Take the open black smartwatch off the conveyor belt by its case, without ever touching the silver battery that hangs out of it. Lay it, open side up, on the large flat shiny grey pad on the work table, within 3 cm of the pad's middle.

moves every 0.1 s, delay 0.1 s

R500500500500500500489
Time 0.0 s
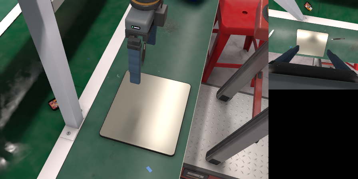C552 R504633373501600500530500595128e590518415

R497503499500498501500
R493508498499496503479
R487514499499493506500
R481517502499490508472
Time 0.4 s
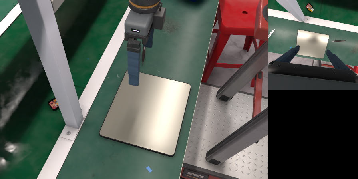C552 R502635372498600499526502596113e589518415

R476518506498488509500
R473519510498487510489
R471518513498486511500
R470517514498486512490
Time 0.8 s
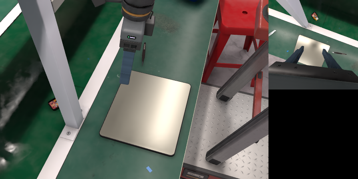C552 R492644375485599495508506600086e586519415

R469515514498486512500
R468515513498486512489
R468515511498486511500
R468515509498486511500
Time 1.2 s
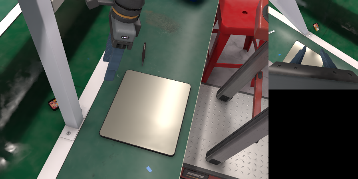C552 R477651382469594486482509598065e579521417

R468516507498486512500
R468515505498486512500
R469514502498487511500
R471514499498488510500
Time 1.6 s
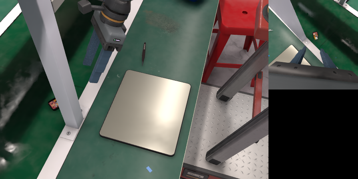C552 R464657384460588477463508593065e572525418

R473513497498489509500
R475513493498489509500
R475512490498489510500
R475512488499489509500
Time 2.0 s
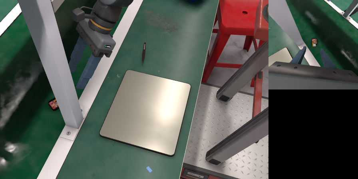C552 R453663382453582467447504585065e561530419

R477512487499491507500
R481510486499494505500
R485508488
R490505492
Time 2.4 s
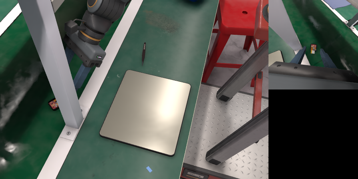C552 R443668376450577460438500578065e551538417

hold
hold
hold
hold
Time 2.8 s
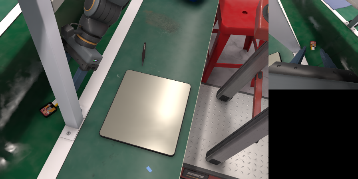C552 R442669375449577460438500578065e550539417

hold
R496500496498498502500
R491499493495496504500
R486498490493493506500
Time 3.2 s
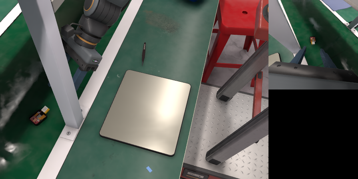C552 R441669374449575458437500577065e549540417

R483497487492492508500
R483499485491491509500
R485499484491492509500
R489500487494494506500
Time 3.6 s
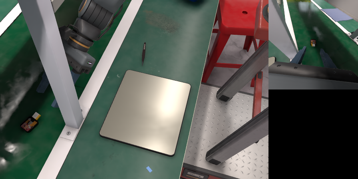C552 R434668368447563443428501569065e543545418

R493500491496497504500
R497501496
hold
hold
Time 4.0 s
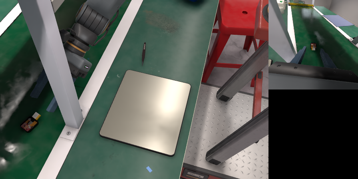C552 R431668365446557438425500566065e539550418

R500500500
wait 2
R500499500e501501500
Re503502501
Re504503501
Re504503501
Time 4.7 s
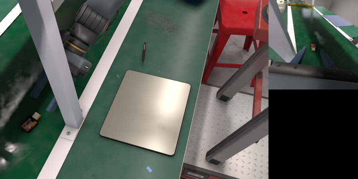C552 R431668365446557438425500566065e540550418

Re505504501
Re506505502
R500499500e507506502
Re507507502
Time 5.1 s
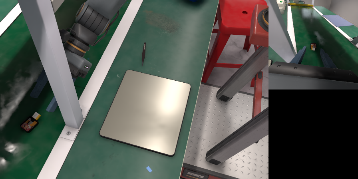C552 R431668365446557438425500566065e542553419

Re508508503
Re508509503
Re508509503
Re508509503
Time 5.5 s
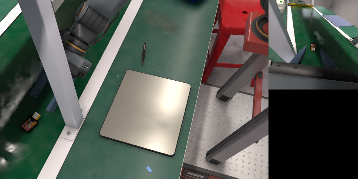C552 R431668365446557438425500566065e546556420

Re508510503
Re508510503
Re508510503
Re508511503
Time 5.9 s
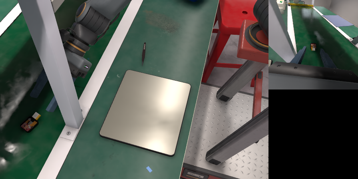C552 R431668365446557438425500566065e549559421

R499500500e508512503
Re507511503
Re506509503
Re505508502
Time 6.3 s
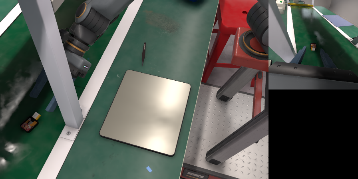C552 R431668365446557438425500566065e553565423

R500501500e504507502
Re503506502
hold
Re501503501
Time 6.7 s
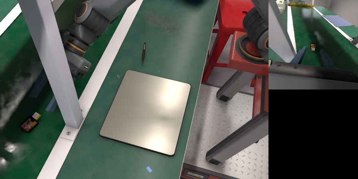C552 R431668365446557438425500566065e554567423

hold
hold
hold
hold
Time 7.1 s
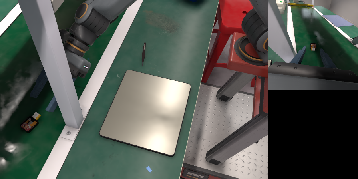C552 R431668365446557438425500566065e555568424

R495500497500496500500
R491499494500492500500
R487500491500488500500
R486499489500486501500
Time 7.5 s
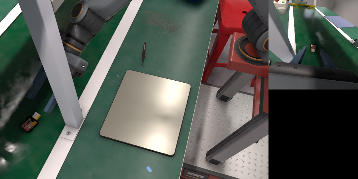C552 R428668363451557434420500560065e549571424

R487502488500487500500
R489503489500490500500
R491511488
R493517487
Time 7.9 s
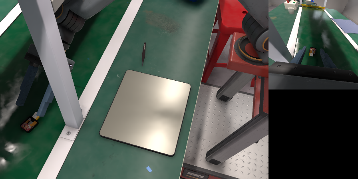C552 R423669358463558427411500545065e540578423

R494519487
R494517489
R496513491500500500500
R497509494
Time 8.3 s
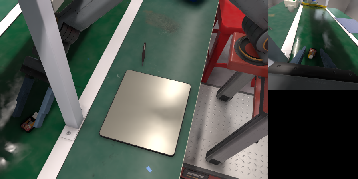C552 R420676353463557427411500545065e536582421

R498505497
hold
hold
R500500500500500500468
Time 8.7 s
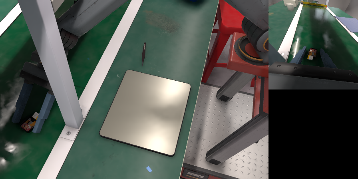C552 R420678352463558427411500545065e535584420

hold
hold
hold
R500500500
hold
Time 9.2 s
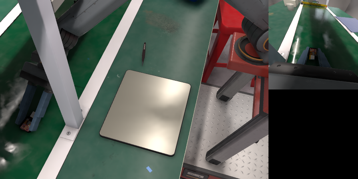C552 R420678352463558427411500545038e535584420

R500499501
R501497504
R502494509
R506488518
R509484525
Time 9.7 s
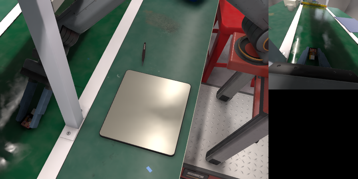C552 R421676356463558427411500545038e537581422

R510484522
R508490516
R507493511
R506494508
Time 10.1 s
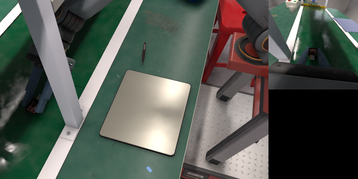C552 R424671363463557427411500545038e540577425

hold
hold
hold
hold
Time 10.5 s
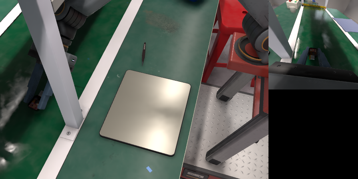C552 R425670364463558427411500545038e542576426

R507498508500499500500
R515496516
R525494520500498500500
R534494519500497500500
R543493517500497500500
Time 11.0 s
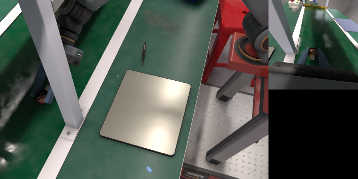C552 R433668371464557426410500543038e549571430

R550493512500496499500
R554494505500496499500
R555497499500496499500
R555498494501496499500
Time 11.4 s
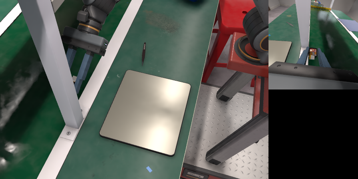C552 R452666375467557425408500540038e561564431

R554499492500495499500
R554502489500495500500
R554504488500496500500
R554506487500496499500
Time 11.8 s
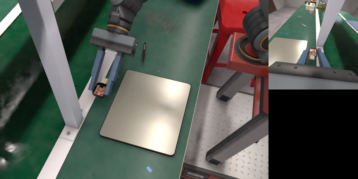C552 R475666372471557423406499535038e576558431

R552509488500496499500
R546511490500496499500
R541511492
R532511494500498500500
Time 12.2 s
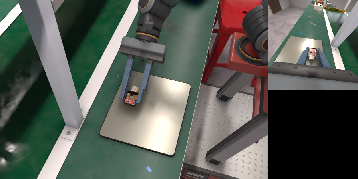C552 R497669367475557422405500530038e589555431

R524510496
R513509499
R504508500
R500506500
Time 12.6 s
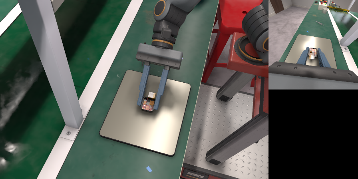C552 R508674365476557422404499529038e593554431

R500503500
R500501500
hold
hold
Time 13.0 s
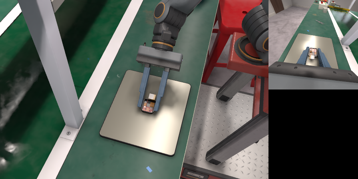C552 R508675365476557422404500529038e591554431

hold
R500500500500500500526
hold
hold
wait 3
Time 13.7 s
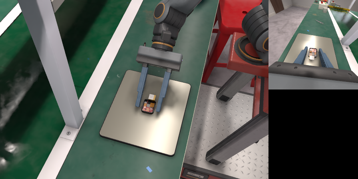C552 R508676365476557422404500529062e591554431

R501495502500500500536
R502488507
R503479512500500500540
R504471516500500500528
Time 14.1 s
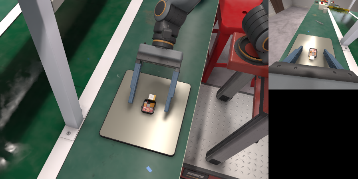C552 R508672367476557422404500529111e597553432

R505467517
R504468516
R503475513
R503483509
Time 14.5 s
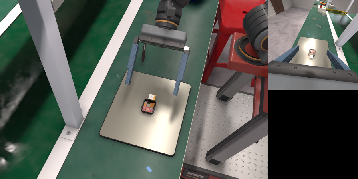C552 R510660373476557422404500529128e608553433

R501490505
hold
R500499500
hold
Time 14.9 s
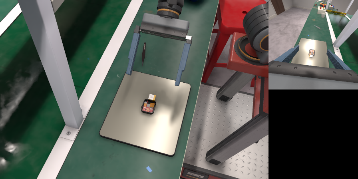C552 R511655375476557422404500529128e613553433

hold
hold
hold
hold
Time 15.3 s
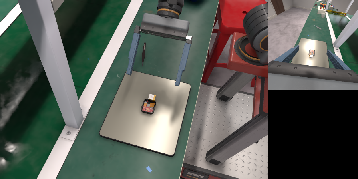C552 R511655375476557422404500529128e613553433

hold
hold
hold
hold
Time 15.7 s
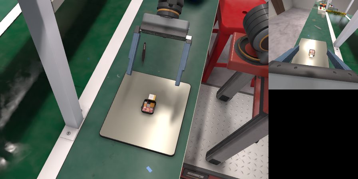C552 R511655375476557422404500529128e613553433

done
